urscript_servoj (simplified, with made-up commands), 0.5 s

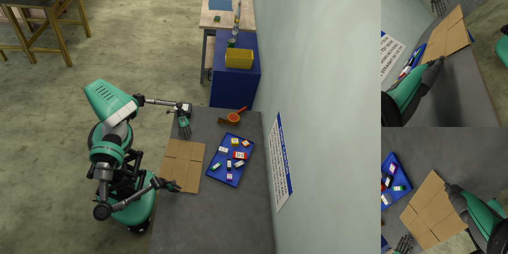R joints 6 60 -7 129 72 -66 123, 437 -160 901, 20 92 -35, 34 -40 -85, 30, tips 56 104 74, 27 143 97, 5 153 102, -17 145 98, -40 122 87. L joints 5 53 0 93 96 -70 -79, 445 342 770, 14 -10 -98, -31 94 -14, 28, tips 55 -104 74, 26 -141 100, 4 -154 102, -17 -145 97, -39 -120 89. Torso joints 232. Base. Camera 576 -1039 2457, -3 65 -76, 100 9 3
right: servoj([0.1115, 1.0417, -0.1279, 2.2478, 1.2487, -1.1497, 2.1450])
right: rq_move(176)
right: set_thumb([0.056, 0.104, 0.074])
right: set_index([0.027, 0.143, 0.097])
right: set_middle([0.005, 0.153, 0.102])
right: set_ring([-0.017, 0.145, 0.098])
right: set_little([-0.040, 0.122, 0.087])
left: servoj([0.0890, 0.9333, -0.0051, 1.6259, 1.6669, -1.2204, -1.3817])
left: rq_move(179)
left: set_thumb([0.055, -0.104, 0.074])
left: set_index([0.026, -0.141, 0.100])
left: set_middle([0.004, -0.154, 0.102])
left: set_ring([-0.017, -0.145, 0.097])
left: set_little([-0.039, -0.120, 0.089])
set_torso([0.232])
set_base([0.000, 0.000, 0.0000])

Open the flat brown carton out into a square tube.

right: servoj([0.0998, 0.9990, -0.1928, 2.2446, 1.1535, -1.1126, 2.1726])
right: set_thumb([0.056, 0.104, 0.075])
right: set_ring([-0.018, 0.144, 0.097])
right: set_little([-0.040, 0.124, 0.084])
left: servoj([0.1537, 0.8899, -0.0725, 1.5451, 1.6463, -1.2311, -1.4488])
left: set_index([0.027, -0.144, 0.096])
left: set_middle([0.004, -0.155, 0.100])
left: set_ring([-0.018, -0.144, 0.098])
left: set_little([-0.040, -0.123, 0.085])
set_base([0.000, 0.000, 0.0006])
